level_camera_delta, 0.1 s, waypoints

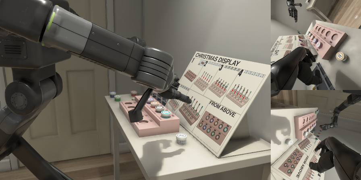R 126 190 613, 77 50 40, -47 0 88, 25, tips 15 19 125, 15 75 126, 6 43 74, -10 40 66, -21 39 59. L 64 269 1106, 30 95 -1, -9 4 100, 16, tips 17 -23 107, 17 -66 108, 7 -43 74, -10 -40 66, -22 -39 59. Base. Camera 367, 0 26 96, 100 0 0

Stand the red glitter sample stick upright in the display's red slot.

R500500500500500501501t499500500i500500500m500500500r500500500l500500500 L543520538498492513492t501496500i500503500m500500500r500500500l501500500 B500500500
